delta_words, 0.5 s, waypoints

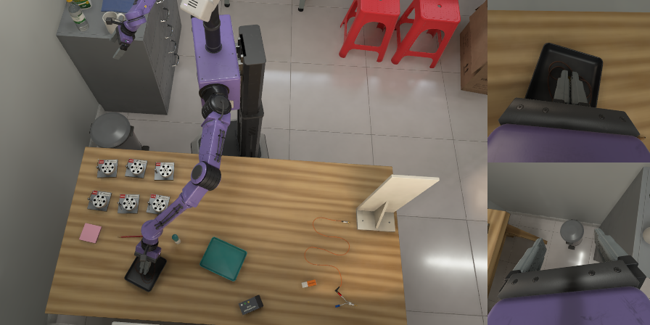R -583 1479 1199, -63 75 -18, -28 0 96, 94. L -390 1680 207, -24 71 -67, -94 0 34, 7. Base. Camera 2513, 2 92 39, 100 -2 0

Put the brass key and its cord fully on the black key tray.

R right 0 L right 5 down 6 away 1 tipaway 0 close 3 B500500500
